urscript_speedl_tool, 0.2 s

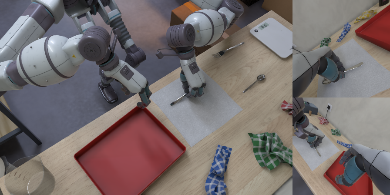R -42 785 461, 0 100 0, 82 0 -57, 44, tips 22 26 153, 30 90 155, 6 90 154. L 177 914 556, 0 100 0, -59 0 81, 1, tips 21 -48 153, 30 -69 155, 6 -69 155. Base. Camera 1790, 0 87 50, 100 0 0

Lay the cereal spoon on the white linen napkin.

speedl(in_tool([0.000, 0.000, 0.000, 0.00, 0.00, 0.00]), a=5) # right
rq_move(160) # right
set_thumb([0.000, 0.000, 0.000]) # right
set_index([0.000, 0.000, 0.000]) # right
set_middle([0.000, 0.000, 0.000]) # right
speedl(in_tool([0.001, 0.000, 0.013, 0.00, 0.00, 0.00]), a=5) # left
rq_move(255) # left
set_thumb([0.000, 0.000, 0.000]) # left
set_index([0.000, 0.000, 0.000]) # left
set_middle([0.000, 0.000, 0.000]) # left
set_base([0.000, 0.000, 0.00])
